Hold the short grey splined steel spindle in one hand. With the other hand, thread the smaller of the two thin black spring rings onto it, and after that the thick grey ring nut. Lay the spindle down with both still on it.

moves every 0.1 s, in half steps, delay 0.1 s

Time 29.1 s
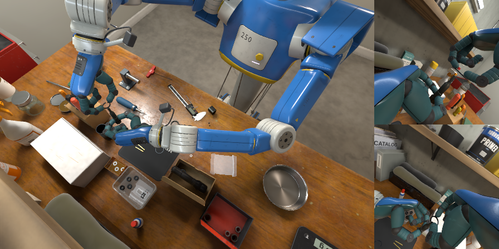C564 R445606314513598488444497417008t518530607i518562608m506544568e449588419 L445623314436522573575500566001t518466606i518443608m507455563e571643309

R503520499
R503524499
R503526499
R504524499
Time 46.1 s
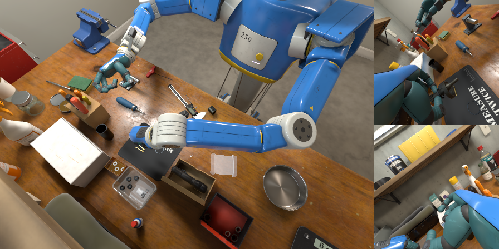C564 R441623339534517407406500466029t516517607i516577607m506544574e457635472 L465651302496600494593501464001t517466606i519444608m507455563e569618301

R495490521 L529546478496534501500
R495488521 L524552481496530501500
R495490521 L515556486497518501500
R495488521 L505556491498508499500e492518510
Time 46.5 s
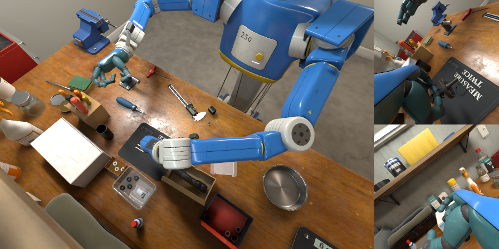C564 R440622343533517407406500466029t516517607i516577607m506544574e458630477 L470661297494599491581500442001t517466606i519444608m507455563e570623301

R497490522 L502546494e493510508
R497490522 L501532498
R497490522 L502524501
R495488520 L502516501
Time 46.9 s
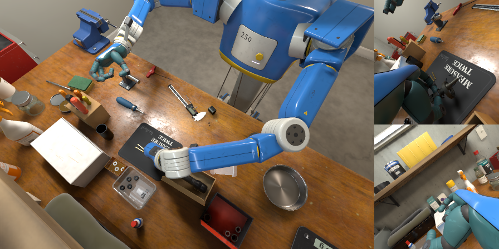C564 R438620348534517407406500466029t516517607i516577607m506544574e459626481 L470672295494599491579499439001t517466606i519444608m507455563e570627303

R498490518 L503512499
R497490516 L503512499
R499492515 L503510499
R498492512 L503506499
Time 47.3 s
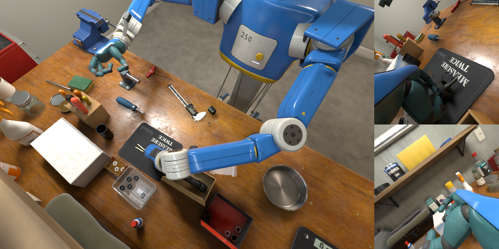C564 R437619352534517407406500466029t516517607i516577607m506544574e461622485 L470676295494599491579499439001t517466606i519444608m507455563e569628303

R501496509 L503504499
R501494504 L502502501
R503496503 Lt501496498i500506497
Lt501498499i500504498
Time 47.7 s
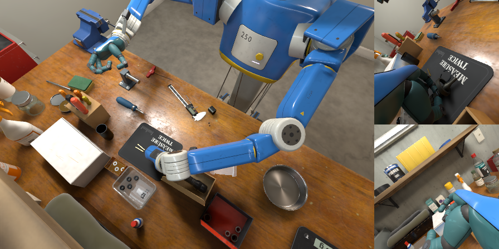C564 R436618353534517407406500466029t516517607i516577607m506544574e461619487 L470677295494599491579499439001t517466606i519444608m507455563e569629304

hold
hold
Lt500499500i500502499
Lt499500500i500501500
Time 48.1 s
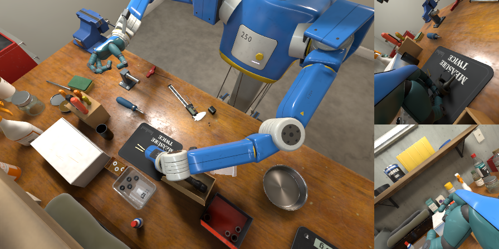C564 R436618354534517407406500466029t516517607i516577607m506544574e462619487 L470677295494599491579499439001t518466606i518443608m507455563e569629304

Lt500502500i500498500
Lt500504500i500496499
Lt499511499i499488499m500501503
Lt499510500m500500506
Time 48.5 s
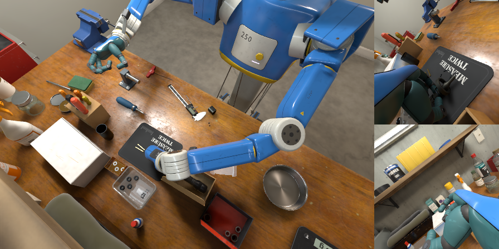C564 R436618354534517407406500466029t516517607i516577607m506544574e462619487 L470677295494599491579499439005t517468606i518441608m507455563e569629304

Lt500504500i499493500m500500506
Lm500500506
Lm500501505
Lm500501504
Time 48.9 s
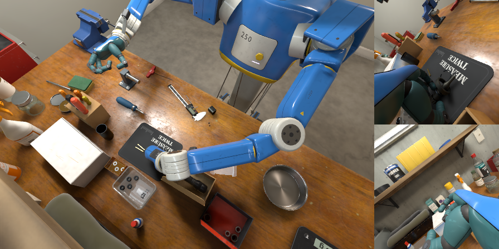C564 R436618354534517407406500466029t516517607i516577607m506544574e462619487 L470677295494599491579499439017t517476606i517431608m507456569e569629304

Lm500500503
hold
L504494501
L504488501
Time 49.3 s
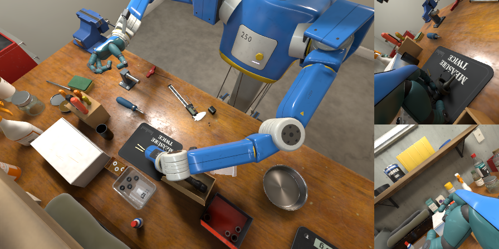C564 R436618354534517407406500466029t516517607i516577607m506544574e462619487 L470677295494599491579499439016t517475606i517431608m507456574e569629304

L504476501
L505460504
L506442506
L508428507
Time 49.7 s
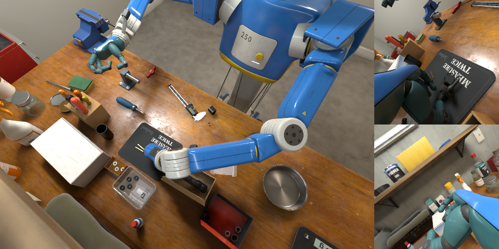C564 R436618354534517407406500466029t516517607i516577607m506544574e462619487 L470672295494599491579499439016t517475606i517431608m507456574e570628303

L508426507
L508432507
L507442504
L505454504
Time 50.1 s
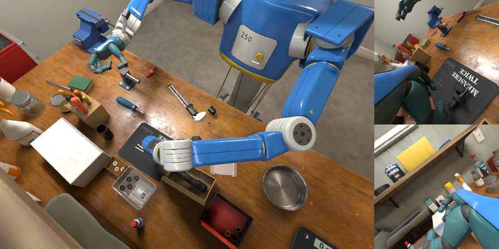C564 R436618354534517407406500466029t516517607i516577607m506544574e462619487 L471658297494599491579499439016t517475606i517431608m507456574e571622301

L505468504
L503484503
L504494501
hold
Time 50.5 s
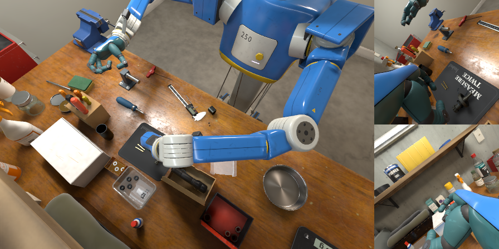C564 R436618354534517407406500466029t516517607i516577607m506544574e462619487 L472653297494599491579499439016t517475606i517431608m507456574e571619300

hold
hold
hold
hold
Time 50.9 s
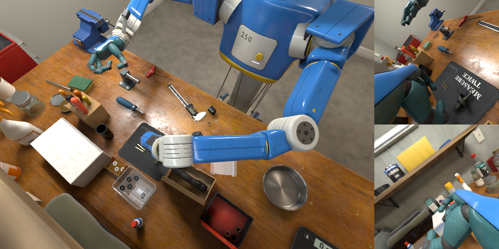C564 R436618354534517407406500466029t516517607i516577607m506544574e462619487 L472653297494599491579499439016t517475606i517431608m507456574e571619300

hold
hold
hold
hold
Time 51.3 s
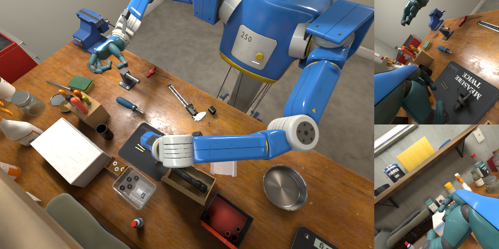C564 R436618354534517407406500466029t516517607i516577607m506544574e462619487 L472653297494599491579499439016t517475606i517431608m507456574e571619300

done
